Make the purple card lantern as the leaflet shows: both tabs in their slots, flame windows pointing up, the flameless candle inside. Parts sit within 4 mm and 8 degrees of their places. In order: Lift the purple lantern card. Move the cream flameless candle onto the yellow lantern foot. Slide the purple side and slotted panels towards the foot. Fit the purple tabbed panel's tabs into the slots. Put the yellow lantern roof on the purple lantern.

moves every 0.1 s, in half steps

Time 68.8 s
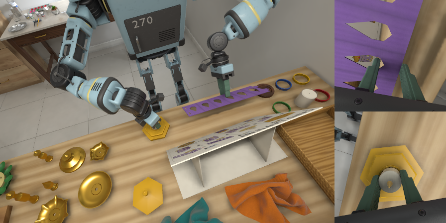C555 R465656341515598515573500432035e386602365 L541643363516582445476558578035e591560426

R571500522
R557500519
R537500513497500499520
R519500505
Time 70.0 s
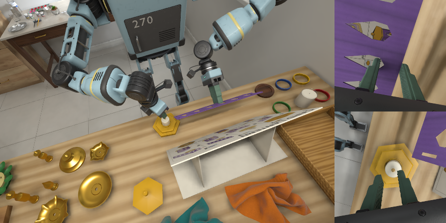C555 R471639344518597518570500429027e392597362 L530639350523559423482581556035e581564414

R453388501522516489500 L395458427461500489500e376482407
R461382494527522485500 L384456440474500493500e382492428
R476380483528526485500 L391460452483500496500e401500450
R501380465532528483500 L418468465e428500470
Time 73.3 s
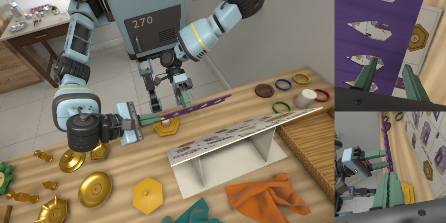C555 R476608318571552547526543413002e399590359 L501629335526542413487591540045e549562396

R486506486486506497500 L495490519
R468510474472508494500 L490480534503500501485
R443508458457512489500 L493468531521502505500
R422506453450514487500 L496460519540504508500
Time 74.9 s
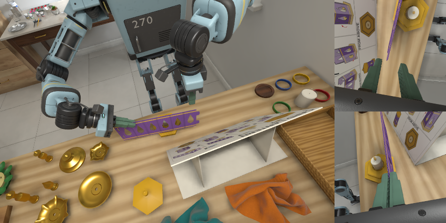C555 R448630327581558513516500401002e358606381 L503613336500600499484501599030e551553397

L502542499
L500522500
hold
hold
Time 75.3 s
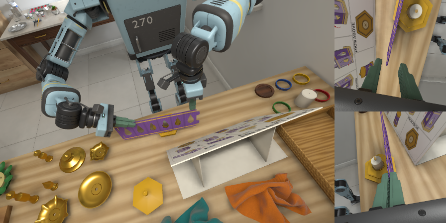C555 R448630327581558513516500401002e358605381 L504618336500600499483501599030e551556397

hold
hold
L499518496
L499540496
L499552496
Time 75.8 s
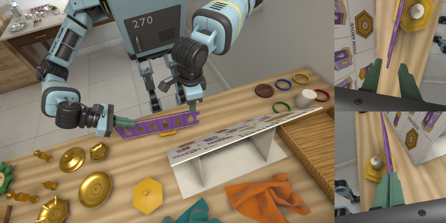C555 R448630327581558513516500401002e358605381 L504622336500600499483501599030e550558396

L499552496
L499548498
L502538499
L500520500
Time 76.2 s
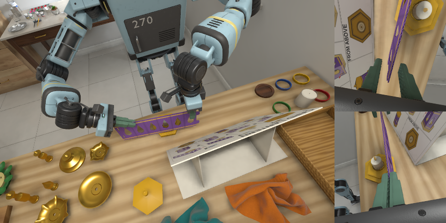C555 R448630327581558513516500401002e358605381 L504632335500600499483501599030e549564396

L500506500
L500500500
L500500500500500500470
hold
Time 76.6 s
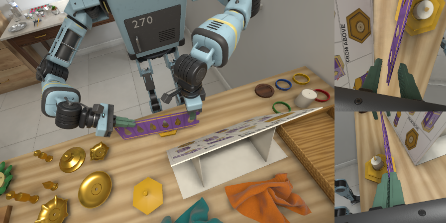C555 R448630327581558513516500401002e358605381 L504633335500600499483501599022e549564396

hold
hold
hold
hold
R501502502 L499504503
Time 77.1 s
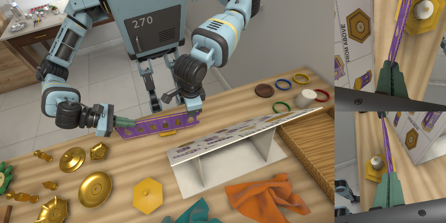C555 R448630327581558513516500401002e358605381 L504633335500600499483501599001e549564396

R499506503 L500506504
R500510504 L498510507503498501500
R500510504 L500512506
R501514502 L500514504
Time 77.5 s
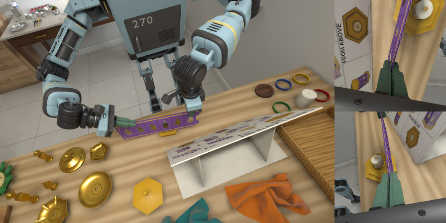C555 R448632328580558513516500401002e357606382 L503635337500600500483500598001e549565396

R501516502 L501516502500500500500e500500500
R501514502 L500514500
R500508500 L498508501500498500500
L498504507500490500500
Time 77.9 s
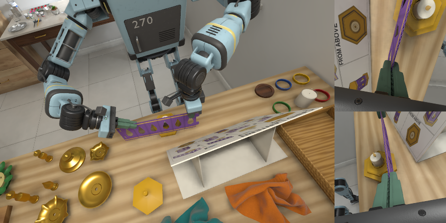C555 R448635328581558513516500401002e358607382 L503638337500600500482500598001e549566396

L498502516500480500500
L494500524500468500500
L490500530502458499500
L483500534502448499500
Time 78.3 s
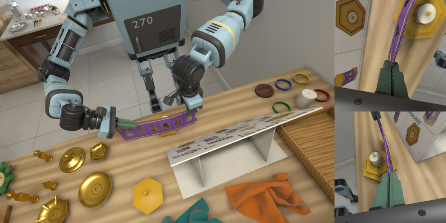C555 R448635328580558513516500401002e358607382 L502638341500600500460500592001e552564397

R501500502 L477500539502440499500
L470500538502434499500
L462500536502432499500
L457500532502430499500
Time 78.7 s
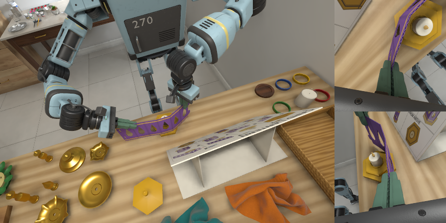C555 R448635328580558513516500401002e357607382 L496638349500600500422500563001e553563397

L454500526502428499500
L463500516501426497500
L473500508501426497500e476490494
L479500502502426499500e479490495
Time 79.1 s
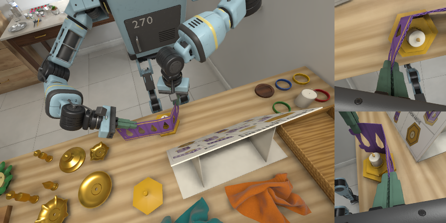C555 R448635328580558513516500401002e358607382 L488638353500600500401500512001e548561396

L480500499502426499500
L482502498502432499500
L485500495502438499500
L487500494502446499500
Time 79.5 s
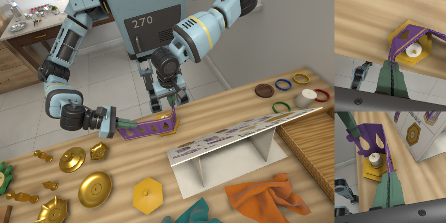C555 R448635328580558513516500401002e358607382 L485638353500600500406500467001e544560395

L490502495500456500500
L492502497500468500500
R500500500500500500534 L495500498502478499500
L497500499502488499500
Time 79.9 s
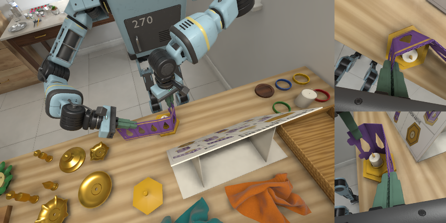C555 R448635328580558513516500401005e358607382 L483638352500600501421500439001e542560394

hold
hold
hold
hold
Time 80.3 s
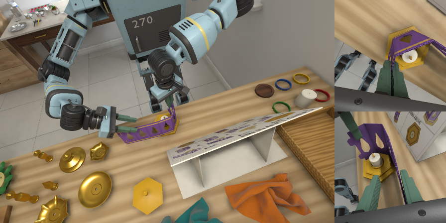C555 R448635328580558513516500401036e358607382 L482638352500600501422501438001e542561394

R494500502499500498536
R465500514
R436502529499502498500
R439500552
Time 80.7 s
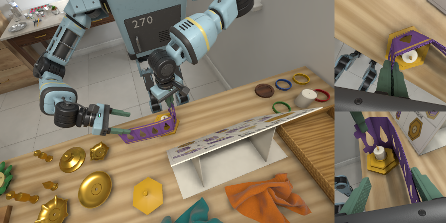C555 R439635333581557512515499401072e351606387 L483638352500600501421501438001e542561394

R459500572
R486500587
R505500597
R526500601
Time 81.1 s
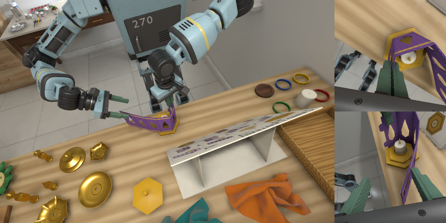C555 R438635352581557512515499401072e339599398 L483638352500600501421501438001e542560394

R545500600
R557500587
R565500567
R570500548501506497500
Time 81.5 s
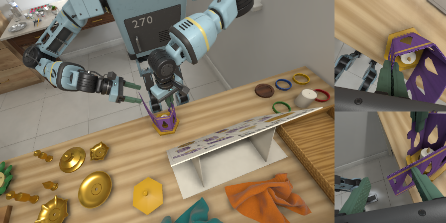C555 R451635370581557512515499401072e338600400 L483638352500600501421501438001e542561394

R574500531502512495500
R577498515502516493500
R575500505500518494500
R558500501500516494500
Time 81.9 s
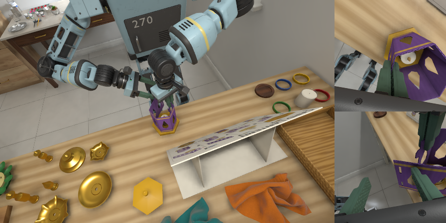C555 R465635373585553503504500400072e347611398 L483638352500600501421501438001e542560394

R539500496500514494500
R526500494500512494500
R521500492500508496500
R514500492 L500500500498504501500
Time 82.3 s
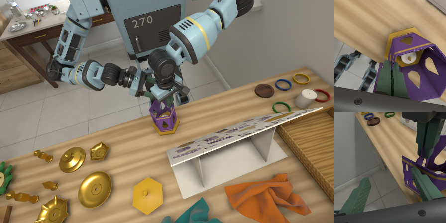C555 R472635372587550495495500400072e352618399 L483638352500600501421501438001e542560394

R509500495 L501500502498510501500
L501500502500512500500
L501500502500512500500
hold
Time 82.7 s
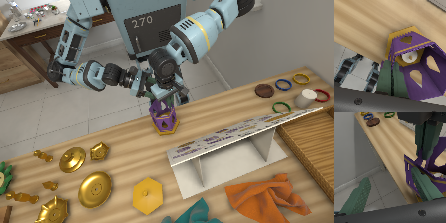C555 R473635371587550496495500400072e353618398 L483638352500600500416500445001e542560394

hold
L501500502500502500500
R501502497 L501500502500508500500
R503502497 L503500501500512500500
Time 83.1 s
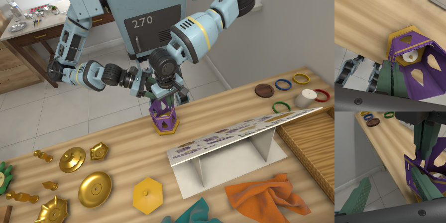C555 R473635371587549495495500400072e353618398 L483638352500600500414501449001e543560394

R503500497 L503500501500510500500
R503500497
R502500495
hold
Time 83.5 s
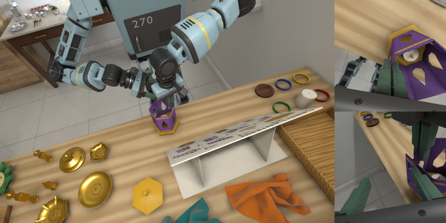C555 R473635370587550496495500400072e353618398 L484638352500600500413500452001e543561394

R503500497 L498500501500498500500
R503500497 L498500501500494500500
R503500497 L497500499500492500500
R505500496 L497500499500490500500
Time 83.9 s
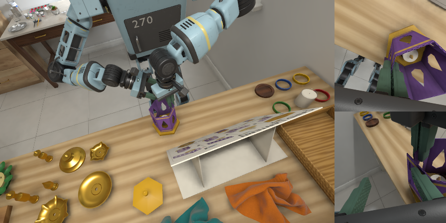C555 R473635369587550495495500400072e354619397 L483638352500600500415501448001e543561394

R505500496 L497500499500488500500
R506500498 L497500499500488500500
R505500496 L497500499500490500500
L497500499500492500500
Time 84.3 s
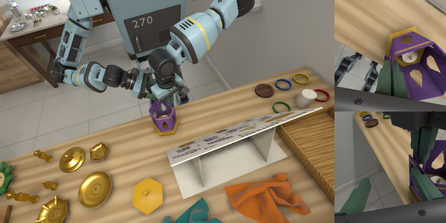C555 R474635369587550495495500400072e355619397 L483638352500600500419501441001e542561394

R502500493
R501500491
R503500490
R502500489
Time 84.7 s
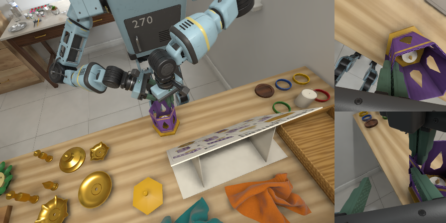C555 R475635367587550496495500400071e355619396 L483638352500600500420500440001e542561394

hold
hold
hold
R485498506 L497502503
R467494515 L497504503503502501514
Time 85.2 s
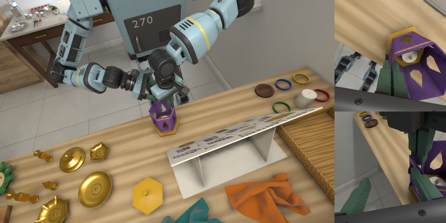C555 R474635368587550496495500400072e354618396 L483638352500600500420500440001e542561394

R439482509 L501504502
R420474488500502500472 L502502499500500500500
R426486443501508502500 L500500500
R442506400501516504500 L500496500
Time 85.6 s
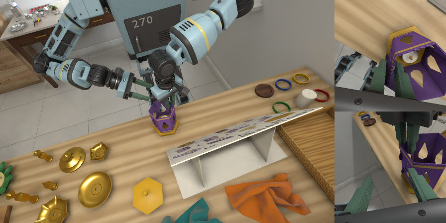C555 R459631364586550493492500400055e342607399 L483639352500600501420501440015e542561394

R459520377504524505500 L502482499
R470524368504530505500e520506475 L504464499
R479524364503536507500 L512446504
R490524362504542509500 L530438510
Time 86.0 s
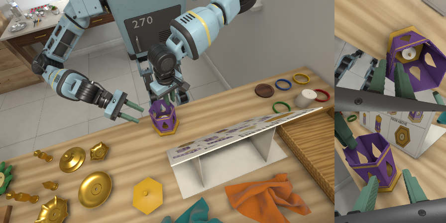C555 R452636335581554477471502404044e346607394 L484632352500600501420501440015e544557395

R502522362506548510500 L563460518
R511520363506550510500 L594486528e584478534
R517520362505552513500 L601500529e586484539
R519520366505552513500 L590500527
